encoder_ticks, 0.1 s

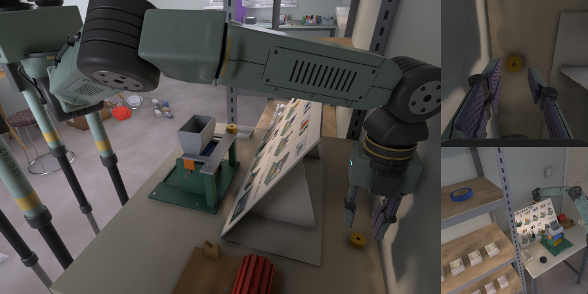R joints 30 116 -122 63 -52 75 -68, 878 -40 67, 3 0 -100, -100 2 -3, 35. Torso joints 618. Base. Camera 753 -410 435, -30 78 -54, 94 33 -5
2390,3366,656,2770,1453,2896,1275,35,618,0,0,2048

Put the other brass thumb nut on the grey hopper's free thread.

2405,3325,696,2780,1393,2894,1299,35,617,0,0,2048
